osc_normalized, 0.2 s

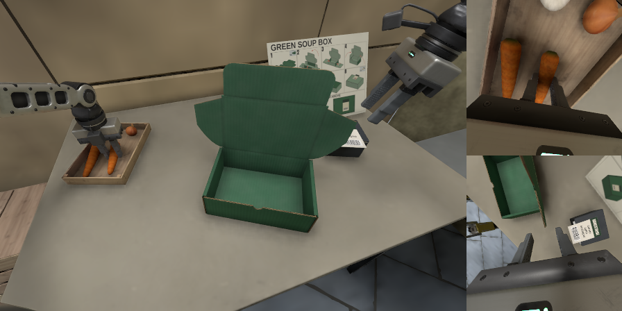R 523 -200 251, 1 31 -95, 100 -1 0, 45. L 493 482 21, 0 0 -100, 41 -91 0, 24. Base. Head 11 46. Camera 119 15 481, 68 13 -72, 19 -98 0

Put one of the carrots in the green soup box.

[0.000, 0.000, 0.000, 0.000, 0.000, 0.000, 0.18, 0.000, 0.000, 0.143, 0.000, 0.000, 0.000, 0.67, 0.000, 0.000, 0.000, 0.000, 0.000]
